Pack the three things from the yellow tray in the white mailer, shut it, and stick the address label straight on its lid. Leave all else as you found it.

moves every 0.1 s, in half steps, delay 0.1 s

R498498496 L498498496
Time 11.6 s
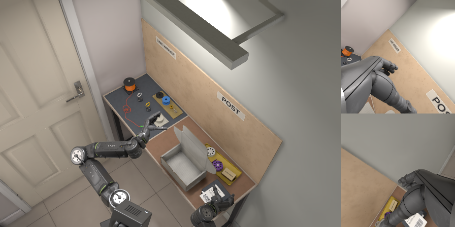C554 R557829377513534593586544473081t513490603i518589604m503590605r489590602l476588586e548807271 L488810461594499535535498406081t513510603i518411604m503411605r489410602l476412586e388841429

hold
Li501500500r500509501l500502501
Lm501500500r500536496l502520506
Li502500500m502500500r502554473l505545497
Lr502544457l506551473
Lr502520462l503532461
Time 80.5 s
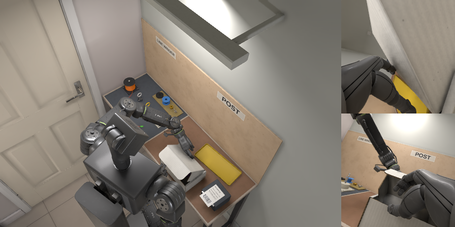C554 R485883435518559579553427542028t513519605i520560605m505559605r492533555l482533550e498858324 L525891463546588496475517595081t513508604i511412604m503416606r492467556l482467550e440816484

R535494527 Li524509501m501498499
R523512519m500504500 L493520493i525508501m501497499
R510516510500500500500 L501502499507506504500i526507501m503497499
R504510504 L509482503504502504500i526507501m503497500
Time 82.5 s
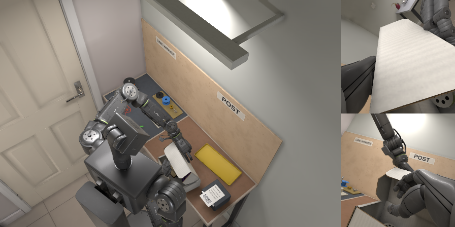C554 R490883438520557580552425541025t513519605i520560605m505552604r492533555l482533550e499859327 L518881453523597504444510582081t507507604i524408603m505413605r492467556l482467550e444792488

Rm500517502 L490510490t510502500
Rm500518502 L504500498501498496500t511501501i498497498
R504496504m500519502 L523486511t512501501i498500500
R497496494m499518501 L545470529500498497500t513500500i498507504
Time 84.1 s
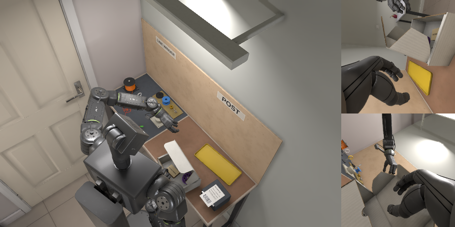C554 R492878419541560569498425566029t513519605i520560605m506561606r492533555l482533550e509848309 L502868489568573511467516593033t513485605i520439605m505439605r492467556l482467550e403806491

R537490447474482437500 L372520428535518445500t500495499i500503499m500503499
R538490448476482438500 L400524396537518447500t500501500i500499500m500499500
R538490448476482438500 L431524379538518448500r500500501
R540492450477480437500 L459522386534514455500i500498501
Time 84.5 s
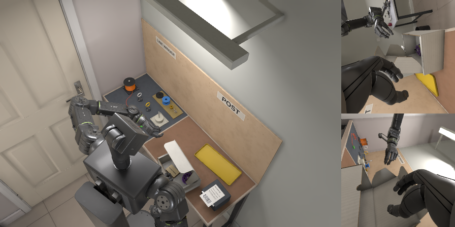C554 R499876411553553566468441574029t513519605i520560605m506561606r492533555l482533550e516840302 L482871481587548515480506598025t513480604i520442605m505442605r492467555l482468550e379813482

R538492451477480437500 L479516409529510464500
R540492455477480437500 L492510442518506476500
R537494458477480437500 L498506470510504487500e496508493
R537496464477482437500
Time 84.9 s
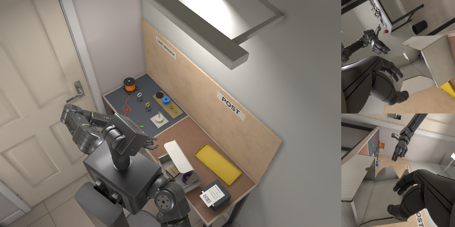C554 R505875404562542566444466575029t513519605i520560605m506561606r492533555l482533550e524832297 L477873466595526515486494599028t513481604i520440606m505440605r492467556l482468550e372818475

R535498467479482438500 L500500494
R529498475482484447500
R524498481485486458500
R514498488489492473500
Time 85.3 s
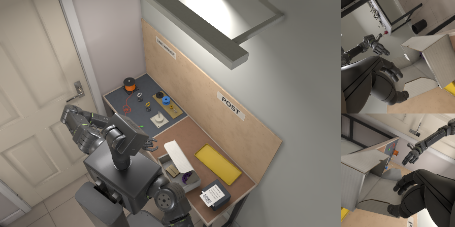C554 R511874399567529569430495571029t513519605i520560605m506561606r492533555l482533550e530824295 L477873465596523515487492599028t513481604i520440606m505440605r492467556l482468550e372818475

hold
hold
hold
hold
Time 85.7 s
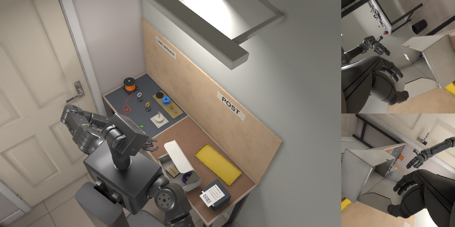C554 R513873397568524570427507568029t513519605i520560605m506561606r492533555l482533550e531822295 L477873465596523515487493599028t513481604i520440606m505440605r492467556l482468550e372818475

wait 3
L501500499
hold
hold
L501500499
hold
hold
R503506514504506498500 L511506491500494497500
R506514531507512496500t500502500i500498500m500496499 L526514484500486494500t500498501i500504500m500502501
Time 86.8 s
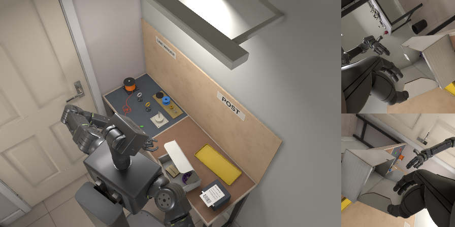C554 R513873397568524570427507568029t513519605i520560605m506561606r492533555l482533550e531822295 L478873465596523515487493599028t513481604i520440606m505440605r492467556l482468550e372818475

R513522551508518494500i500499500m500498499 L543522475500478492500t500497500i500503499m500501500r500500499
R517526560508522494500t501510498i499496499m500494498r500501499l500500499 L554524472500474489500t501489498i499506499m500505499r500499498l501499499
R526522560508518497500t500501500i500500501m499500500r500500501l500501500 L559522482500478492500t500497500i500502500m500501500r500499500l501500500
R534518552t500506499i500497500m500497500r500500499l500500499 L558518494500486494500t500492498i500504499m500504499r500500499l500500499
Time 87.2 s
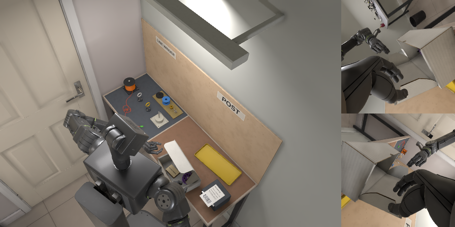C554 R515877406576518563435506576020t513525604i520557605m505556604r492534555l482533550e521834298 L486877461595518526475494597017t513474604i519445605m505444605r492466555l482467549e375827472

R538514542t499499501i500500501m500500501r500500501l500500501 L555514506t499502501i501500501m500501501r500500501l500500501
R538510533501502499500t500502501i500495500m500496501 L548512510t500498500i500504500m500504500
R529506522t500502500i500495500m500496500 L534506508t500499501m500504501
R516504512t500504500i500494500m500495500 L518502504500498500500i500505500m500505500
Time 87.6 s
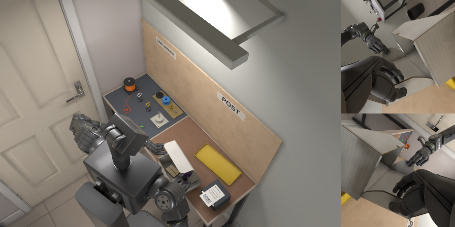C554 R521879412577517562437505578017t513525605i520555606m505555605r492534555l482533550e521838301 L493879462594517529472494596014t513473604i520447605m505446605r492466555l482467550e380832471

R507502510t500505500i500495500m500495500 L508500497500494500500t500497500i500504500m500505500
R505500513501502501500i500495500m500495500 L506500494500490497500t500496500i500505500m500505500
R505500515503504500500t500504500i500494500m500495500 L507500493500484497500t500496500i500505500m500505500
R508500521t500499500i500494500m500495500 L507502493498482496500t500501500i500505500m500505500
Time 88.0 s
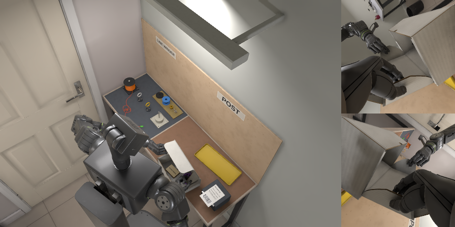C554 R522879414578517561438504578007t513529605i520548606m505548605r492534555l482533551e520840303 L495879462593517533468495594004t513470605i520454605m505453605r492466556l482467550e382834470

R510502524503504500500i500494500m500495500 L510502493498480496500t500499500i500504500
R512504528504504501500t500506498i500498499m500499499l500500499 L510502493497480497500t501490497i499503498m500503498r500500499l500500499
R515504528t501516495i499495497m500496497r500500499l500500498 L511502494497480497500t502480493i498506497m499506496r500500497l500500498
R511502527504502501500t502524491i498492495m499493495r500500498l501500498 L513502495497480497500t503476489i498508495m499508494l501500498
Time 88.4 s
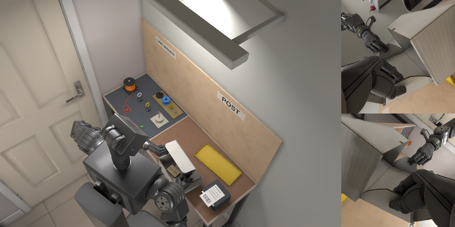C554 R523879417579516559440503580003t513528605i520542604m505543604r492534554l482533550e519843305 L496879462589516542458496591000t512468604i519457605m505456604r492466555l482467549e380839464

R512502528504502498500t503527489i498492496m499492495r500500498l501500498 L514502494498480496500t503479490i498509495l501500498
R513504529504502498500m499494497r500500498l501500498 L514502494498480496500t503479491i498510496m499509495r500500498l501500498
R518504531504500498500t502523490i497491496m500495497r500500498 L516502498498478496500i497510496r500500498
R521504531504498498500i496489495m500494497r500500498l500500498 L516502501498478496500r500500498l500500498
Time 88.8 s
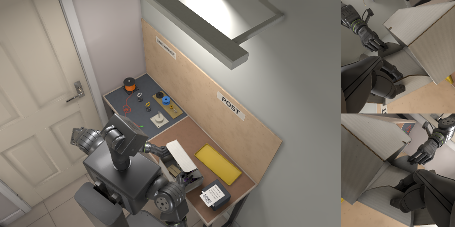C554 R525879421580514559441501581000t513531604i521543605m504542603r492535552l483533547e518846308 L498880461585514551448498586000t512467604i520457605m502457604r492466552l483467547e380845457

R526504530504492498500r500500498l500500498 L514502505501480496500m502509495r500500498l500500498
R528504529503488497500i497488494r500500498 L512502508501482496500
R522504524 Lr500500498l500500498
Rr500501498l500501498
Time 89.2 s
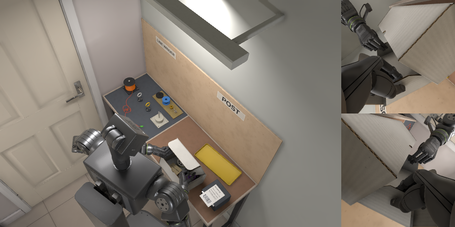C554 R529880425578512562438500578000t513531604i518543605m505542603r492534550l482533546e520847311 L500880462580513559441499581000t512467604i519457605m506457604r492466550l482467545e381849451

hold
R500502503 Lr500499499l500499499
Rr500501498l500501499
hold
hold
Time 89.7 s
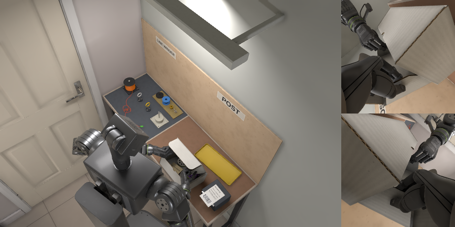C554 R530880426577512563437500578000t513531604i519543605m505542603r492536547l482534543e522847312 L500880463579512560439499579000t512467604i519457605m506457604r492466548l482466543e382851448

Lr499499499l500499499
L499498501
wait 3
R494506494503498497500 L494504497503500497500
R490510488504498493500 L487508493507500493500
R484516482507498490500 L483514489508500488500
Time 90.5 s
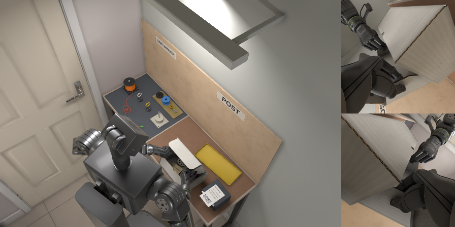C554 R530880426577512563437500578000t513531604i519543605m505542603r492536547l482535543e523847312 L500880463579512560439499580000t512467604i519457605m506457604r491465547l482465543e381851448

R481520476508498488500 L478516485510498487500
R481522476510500487500 L480518484510498487500
R482522475510500487500 L480520484510498487500
R484524476511500486500t502521491m499493495 L481522485511500486500
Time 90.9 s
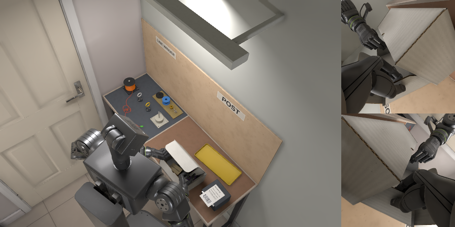C554 R528882423577504563437501577000t512532604i519543605m505542603r492536547l482535543e524846312 L497882461579504561439500579000t512467604i519457605m506457604r491465547l482465543e380853442

R485524475511498486500 L481522485511500486500
R487526476511498486500 L481524485511500486500
R487526476510498487500 L483524486510500487500
R488524480508500488500 L484522488508500488500
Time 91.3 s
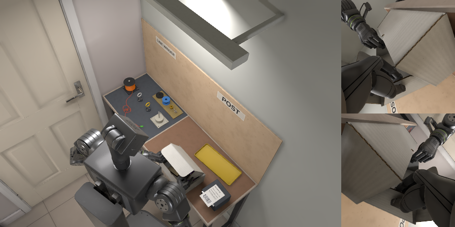C554 R525885419577495563437501577000t512532604i519542604m505542603r492536547l482535543e525846313 L494885459579495561439500579000t512467604i519457605m506457604r491465547l482465543e380855436

R491520483508500488500 L487518490508500488500
R494514489 L490514493
Lt501479490r500499500
Rt504521491m499493497
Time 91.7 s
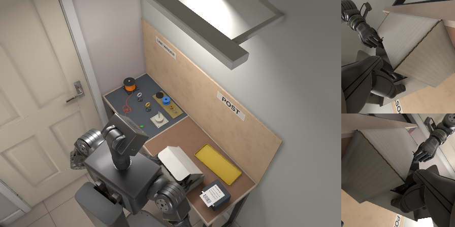C554 R524888417577487563437501577000t511531604i519542604m505542602r492536547l482535543e524847314 L492888457579487560439500579000t512467604i519457605m506457604r491465547l482465543e381856431

R497502497
hold
hold
Rt502511496i499495497m500496498
Rt500501500i500500501m501500500
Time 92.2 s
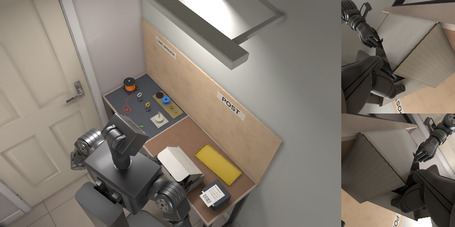C554 R524888416576486563437501577000t511531604i519542604m504542603r492536547l482535543e524847314 L492888457579486560439500579000t512467604i519457605m506457604r491464547l482465542e381856431

Rt500499500i500501500m500501500
Rt500499500i500502500m500502500
R499500499t500499499i500503499m500503500
Rt501499499i500503500m500503500
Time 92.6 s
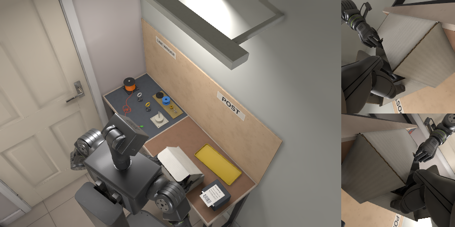C554 R523888416576486563436501577003t511528605i519543604m504543603r492536547l482535543e524847314 L492888457579486560439500579000t512467604i519457605m506457604r491464547l482465542e381856431

Rt501492500i500511501m500510502r500499503l500500501
Ri501512501m500511502l500498505
Rm501510502r500498506
Rt501498500l500499502
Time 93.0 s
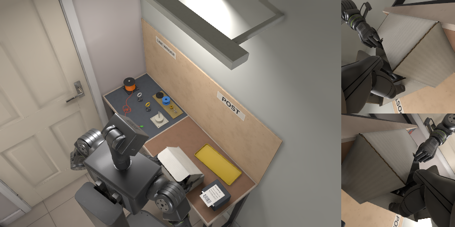C554 R523889416576486563436501577020t512522604i520554605m504554605r492535550l482533546e524847314 L492888457579486560439500579000t512467604i519457605m506457604r491464547l482465542e381856431

Ri500502500r500500503l501500501
Rr500500502l501500501
R499500499r500500502
Rl500500501
R487502490l500500502
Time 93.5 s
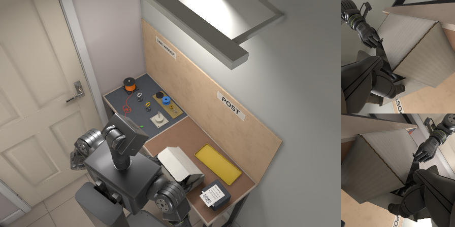C554 R523889416576486563436501577024t512521604i520557605m505557605r492534555l482533548e524847314 L492888457579486560439500579000t512467604i519457605m506457604r491464547l482465542e381856431

R468504475r500500501
R447506466497496503500t500498500i500502500m500503500e477492478
R428502465489490509500
R417494479481482517500m500502500
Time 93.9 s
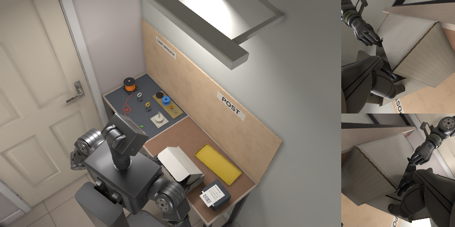C554 R518889413576488564436502577026t512520604i520558605m505559605r492534556l482533550e523847312 L492888457579486560439500579000t512467604i519457605m506457604r491464547l482465542e381856431

R415484505471472525500 Lt503479490
R417476529467466532500
R420470543467460538500 L500500500
R422464550470458543500
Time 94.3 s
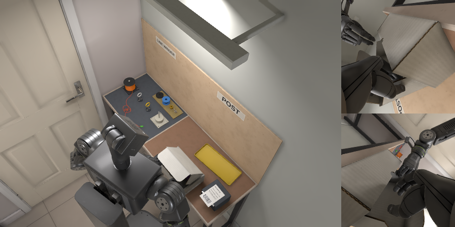C554 R505888414567507574426503567028t512519604i520559605m505560605r492534556l482533550e521844308 L492888457579486560439500579000t512467604i519457605m506457604r491464547l482465542e381856431

R428462550477458547500e474508498
R435460545489460553500
R446462537500466558500
R458468526509472561500
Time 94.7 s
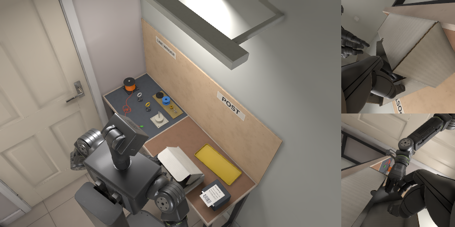C554 R492883422542532585414486548028t512519604i520559605m505560605r492534556l482533550e521845309 L492888457579486560439500579000t512467604i519457605m506457604r491464547l482465542e381856431

R474478516516480562500
R485484507521486562500
R490488499527492562500
R491488495531496560500
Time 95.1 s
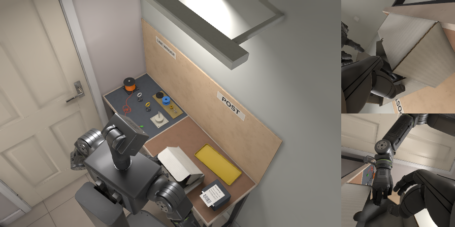C554 R488880424524534591420454539028t512519604i520559605m505560605r492534556l482533550e539844322 L492888457579486560439500579000t512467604i519457605m506457604r491464547l482465542e381856431

R491490492533500559500
R493490493534504557500
R496492493534508557500
R497494494534512557500
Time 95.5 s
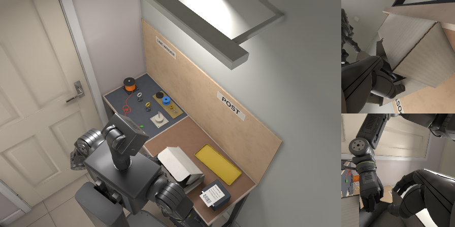C554 R487878423516524596439426529028t512519604i520559605m505560605r492534556l482533550e540846328 L492888457579486560439500579000t512467604i519457605m506457604r491464547l482465542e381856431

R498496496534516557500
R497496497532520556500
R499498499532522556500e431544517
R499498501531522554500e414544509
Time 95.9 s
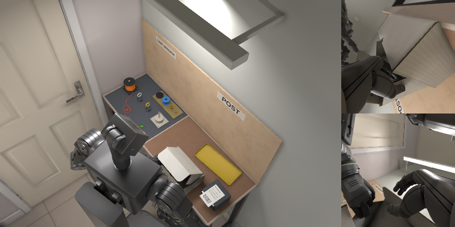C554 R487877423519514597464409520028t512519604i520559605m505560605r492534556l482533550e535851332 L492888457579486560439500579000t512467604i519457605m506457604r491464547l482465542e381856431

R497498503531524552500e400542501
R496498504527524547500e391536493
R496500504524520539500e388528484
R497500503516516529500e406518482
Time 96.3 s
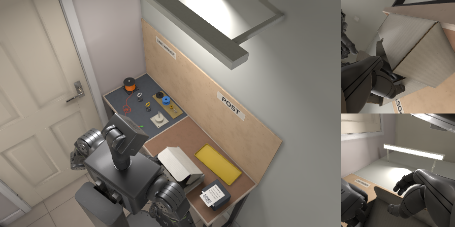C554 R487876424529503596495400505028t512519604i520559605m505560605r492534556l482533550e517859332 L492888457579486560439500579000t512467604i519457605m506457604r491464547l482465542e381856431

R500502500
hold
hold
hold
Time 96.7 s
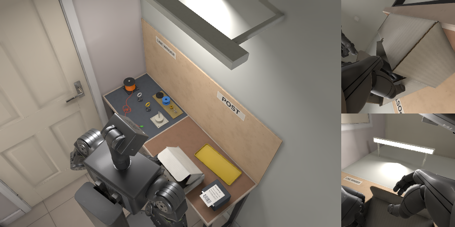C554 R487877424533502595502400501028t512519604i520559605m505560605r492534556l482533550e510860330 L492888457579486560439500579000t512467604i519457605m506457604r491464547l482465542e381856431

hold
hold
hold
R501500501
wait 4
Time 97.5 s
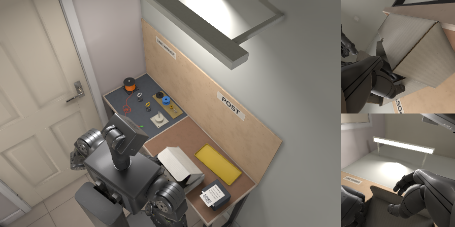C554 R487877424533502594502400501028t512519604i520559605m505560605r492534556l482533550e510860331 L492888457579486560439500579000t512467604i519457605m506457604r491464547l482465542e380856431

R496484490495498509500
R491472483489496514500t500503500i500498500m500497500 Lt504479491m498510495
R498468493489496514500t501505499i500499500m500497499
R510474512t501513497i499495499m500494498r500500498l500500498
R523482531t500503500i500497500m500496500r499500500l501500500e507500504
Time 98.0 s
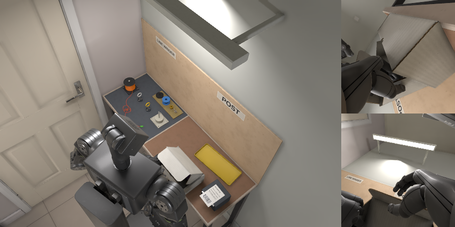C554 R487873423531509595508401506023t513522604i520558605m505557605r492534556l482533550e511858326 L492888457579486560439500579000t512467604i519457605m507457604r491464547l482465542e380856431

R528486540t500501501i500497501l500500501
R528490540t500497501i500501500m500501500r500500501l500500501
R523492533t501512497i499494499m500494498r500500499l500500499
R518494522t500500501i500498500m500499500r501500500l501500500
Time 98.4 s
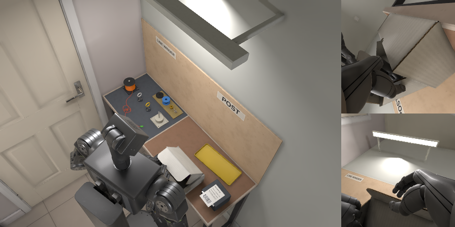C554 R490872428531509595509401507017t513525604i520555605m505554605r491534556l482533550e512859328 L492888457579486560439500579000t512467604i519457605m507457604r491464547l482465542e380856431

Rt500505499i500497500m500497500r500500499l500500499
Rt499494502i501502501m500503502r500500501l500500501
Rt499499501i501498501m500499501
Rt500501501i501496500m500496500r500500501l500500501
